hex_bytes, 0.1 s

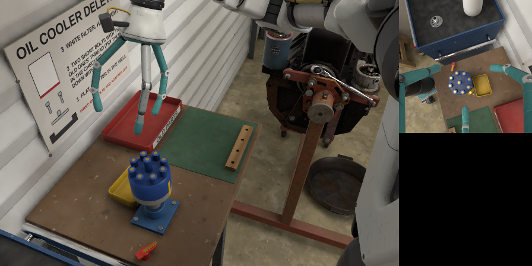R -135 418 504, -21 92 -34, -36 25 90, 117, tips 0 -65 199, 56 32 199, -56 32 199. Camera 1572, 0 68 73, 100 0 0

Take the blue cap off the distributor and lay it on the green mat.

7D67D78F976F72C78F547800800800800800800800800800
